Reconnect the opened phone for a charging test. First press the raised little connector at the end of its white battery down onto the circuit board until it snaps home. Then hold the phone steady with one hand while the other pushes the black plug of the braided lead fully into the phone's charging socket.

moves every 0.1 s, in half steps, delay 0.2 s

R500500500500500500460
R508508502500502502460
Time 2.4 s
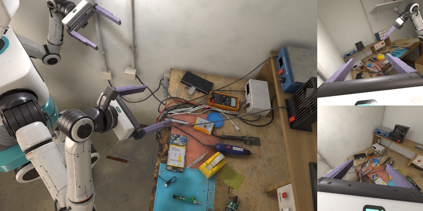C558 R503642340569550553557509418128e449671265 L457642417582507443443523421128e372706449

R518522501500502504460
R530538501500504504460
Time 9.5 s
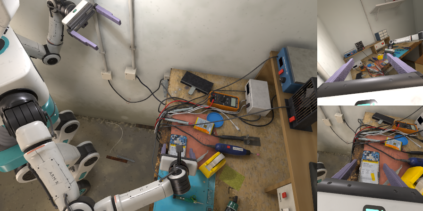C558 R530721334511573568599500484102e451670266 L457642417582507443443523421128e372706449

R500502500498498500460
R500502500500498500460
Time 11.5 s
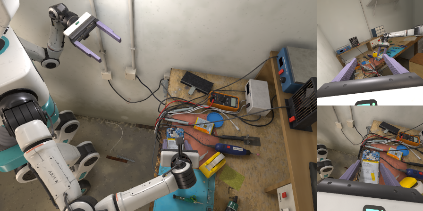C558 R524705337500573568600499500076e453664265 L460651404580516442440517422104e372707445

R423476533502464502500 L510548438503502514500
R425484533500464500500 L510548440503502514500
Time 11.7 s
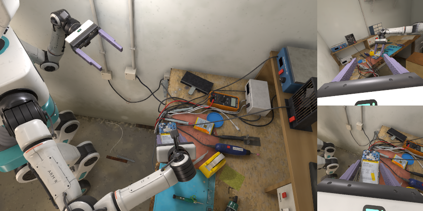C558 R516700340491574567599500513076e454662265 L461656397578520441438514423104e372709441

R425486531500464500500 L510548440501502514500
R429488529500464502500 L508550442501502514500e501506466
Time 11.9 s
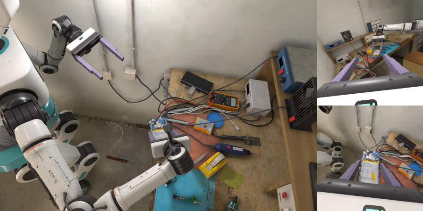C558 R508698344482573566596500527076e455661265 L462662390576525440437511423104e373709438

R431490527500464502500 L508550442503502514500e501506464
R433488526502464500500 L508552444503502514500e499504472
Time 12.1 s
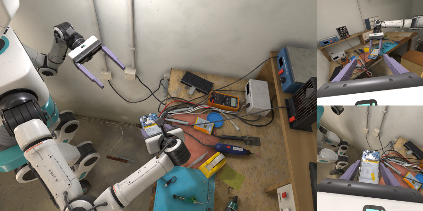C558 R500696347473573562592500540076e455660265 L463667383574529440436508424104e373710435

R435490526502466500500 L508552446502502512500e498500498
R439490526500466500500 L506554452502500512500e498500506
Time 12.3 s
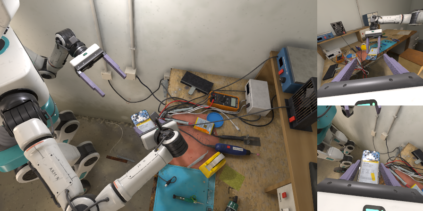C558 R492695350464573558585500552076e457657265 L464673377572533440435505424104e373711431

R449492522500472500500 L505550464500500510500
R459494516502478500500 L503542474500500506500
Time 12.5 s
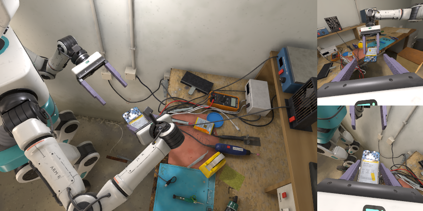C558 R485694353457573553578500563076e459656267 L465679371571537440434503425104e372711430

R470496511502484502500 L501530486
R482496507500490502500 L502520494500502502500
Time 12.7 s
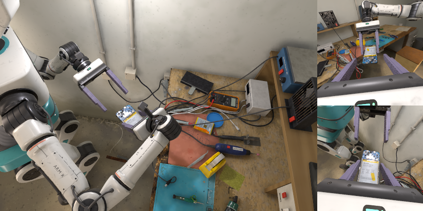C558 R480694355452574548571500571076e461658269 L465684367569540440434500424104e372711430

R490498504500494500500 L502512498
hold
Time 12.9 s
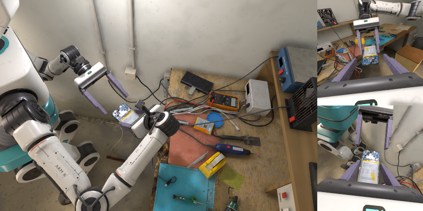C558 R477693356449573546567500574076e462660271 L466687366569540440434500425104e370712429

hold
hold
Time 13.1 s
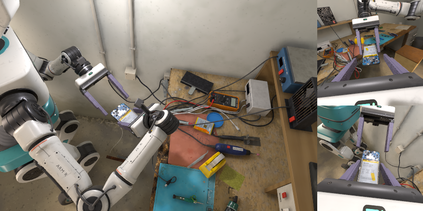C558 R476693357449573545565500576076e462661272 L466688366569541440434500425104e370712429

L504508496500500500490
L512518490
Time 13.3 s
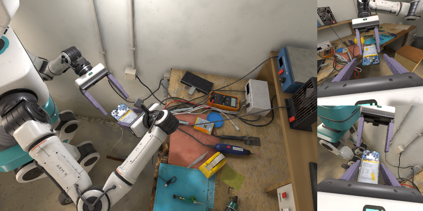C558 R476693357449573545565500576076e462661272 L466688366568541440434500425104e370712429

L515528485
L517530483
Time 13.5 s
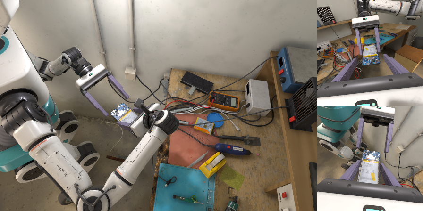C558 R476693357449573545565500576076e462661272 L467689365568541440434500425101e370712429

L516526487
L512520492
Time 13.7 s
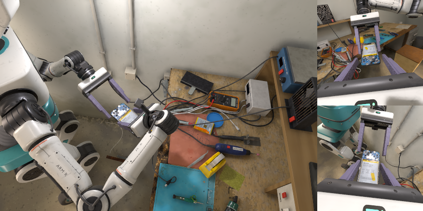C558 R476693357449573545566500576076e462661272 L468693363568541439434500425094e369713428

L506510496
hold
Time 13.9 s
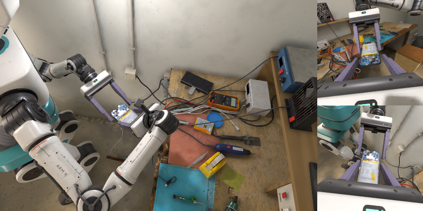C558 R476693357449573545566500576076e462661272 L470695362568541439434500425094e369713427

hold
L500500500498500500460
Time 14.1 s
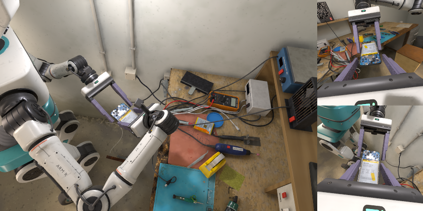C558 R476693357449573545566500576076e462661272 L471696362568541440434500425094e369713427

L500500500498500500460
L500500500500500500460
hold
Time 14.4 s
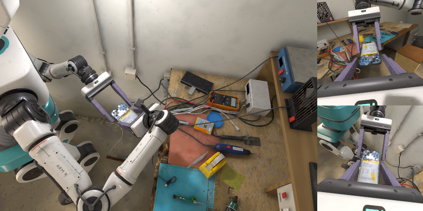C558 R476693357449573545566500576076e462661272 L471696362568540439434499425094e369713427

L500500500500500500460
L500500500500500500490
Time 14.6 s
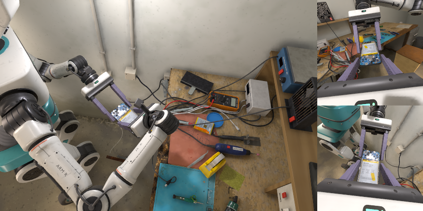C558 R476693357449573545566500575076e462661272 L471696362568540439434499425076e369713427

L500500500500500500490
L500500502500500500490
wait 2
L500500500
hold
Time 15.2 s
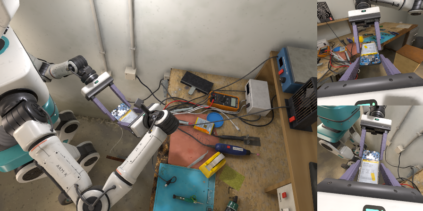C558 R476693357449573545566500575076e462661272 L471696362568540439434499425076e369713427

hold
hold
R500500498500500500516
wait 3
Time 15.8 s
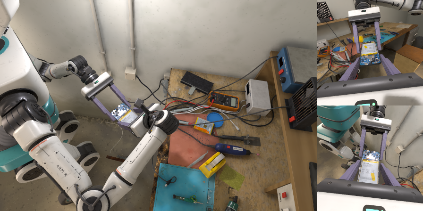C558 R476693357449573545566500575076e462661272 L470696362568540439434499425076e369713427

L500498500500500500500
hold
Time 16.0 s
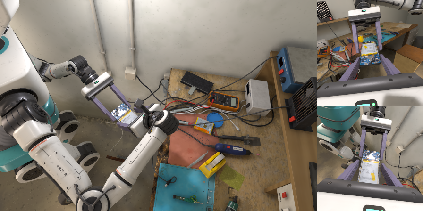C558 R476693356449573545566500575092e462661271 L471696362568541439434499425076e369713427

R508490496500504500500
R519470485500508500500
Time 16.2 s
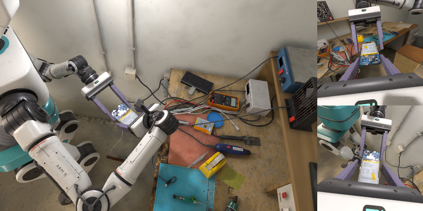C558 R476693356449573545566500575092e462661271 L471696362568541439434499425076e369713427

R535458473500516500500
R549456464500526500500e483454473
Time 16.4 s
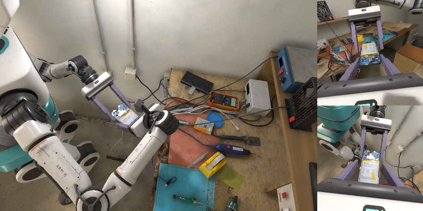C558 R477692356449573546567500575092e462661271 L471696362568541439434499425076e369713427

R555462462500534500500e477478475
R555476462500534500500 L500498500
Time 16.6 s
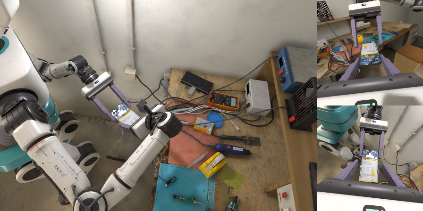C558 R481688353452573548571500571092e461657269 L471696362568541439434499425076e369713427

R553488462500534502460
R551494464500536500460
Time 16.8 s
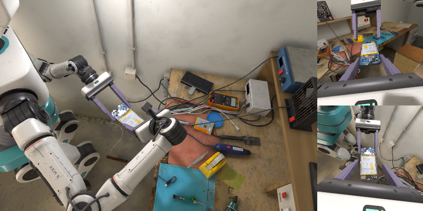C558 R487683349459573554579499561092e459653266 L471696362568541439434499425076e369713427

R547500466500536500460
R545504464500534500500
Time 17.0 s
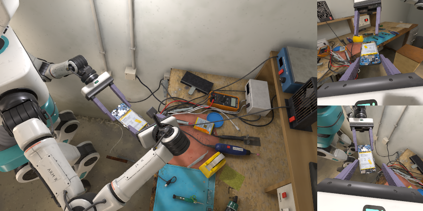C558 R493682345466573559586500550092e457658266 L471696362568541439434499425076e369712427

R545506464500534500465
R541510462500534500500
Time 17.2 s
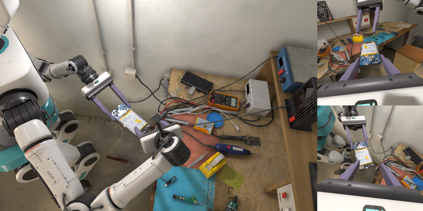C558 R498682341474573564593500538069e454663266 L471696362568541439434499425076e369712427

R535514461498534500500
R530516459498534500500
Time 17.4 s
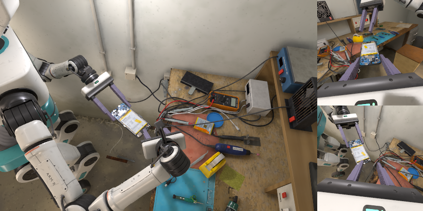C558 R503682337483572567597500525052e452667265 L471696362568541439434499425076e369712427

R528516457500536500500
R526520455500536500500
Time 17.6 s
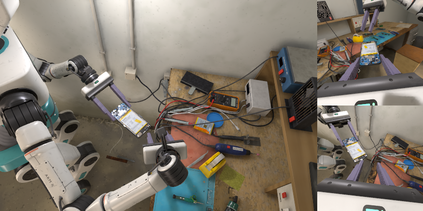C558 R507684332492572568599500512049e450671265 L471696362568541439434499425076e369712427

R522522455500534500500
R520524453500534500500
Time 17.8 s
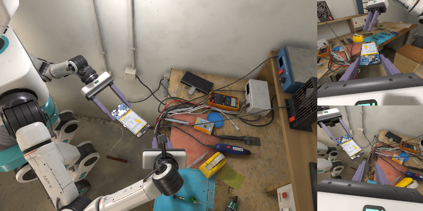C558 R510686328501572569600500498034e446675265 L471696362568541439434499425076e369712427

R516528451498534500500
R512532450498534500500
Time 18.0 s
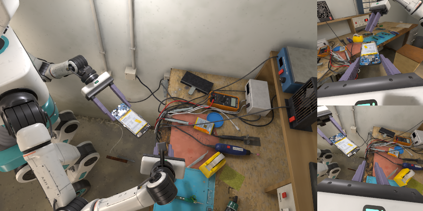C558 R513688323510572568599500485034e443679265 L471696362568541439434499425076e369712427

R512534448500536500500
R510536448500536500500
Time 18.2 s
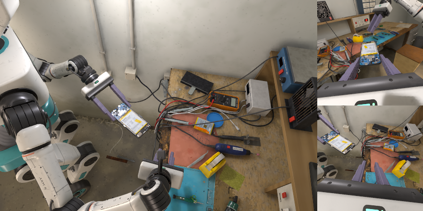C558 R514691317519572566596500472034e439683266 L471696362568541439434499425076e369712427

R510542450500534500500
R510550450500534500500
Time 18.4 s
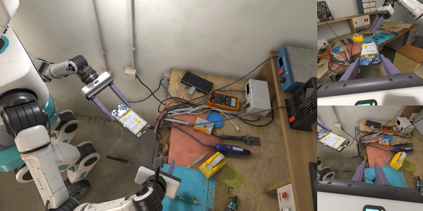C558 R516695311528572563591500459034e434687266 L471696362568541439434499425076e369712427

R508556456500528500500
R505556466498522500500
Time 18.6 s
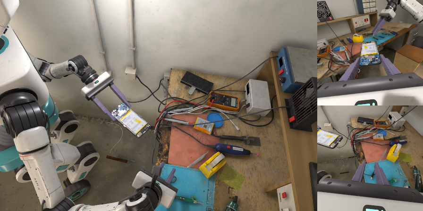C558 R517699305536572559585500447034e429691267 L471696362568541439434499425076e369712427

R503550480498514500500
R502536492500506500500
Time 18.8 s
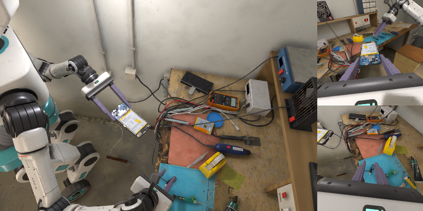C558 R518706300543572555578501438034e424694269 L471696362568541439434499425076e369712427

R500522496500502500500
hold
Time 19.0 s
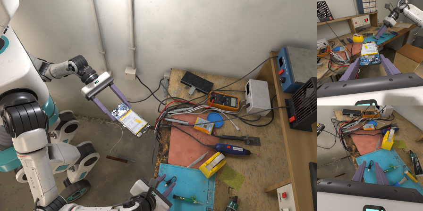C558 R518711298546572552575500433034e420696270 L471696362568541439434499425076e369712427

R500502500
hold
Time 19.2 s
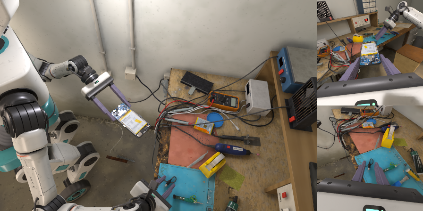C558 R518714297546572551574500433034e419697270 L471696362568541439434499425076e369712427

hold
hold
